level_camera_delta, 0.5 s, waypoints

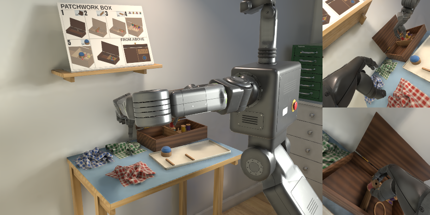R 52 481 1496, -9 99 11, -64 -14 76, 20, tips 15 29 125, 24 64 125, 6 62 125, -10 42 56, -22 42 51. L -140 402 1165, -5 94 33, 12 34 -93, 73, tips 15 -2 125, 24 -90 126, 6 -91 125, -10 -40 66, -21 -39 60. Base. Camera 604, 0 26 97, 100 2 0

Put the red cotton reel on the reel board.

R544513609500508500485t501510497i499494498m500495499r500501500l500500500 L500500500500500500501t500500500i500500500m500500500r500500500l500500500
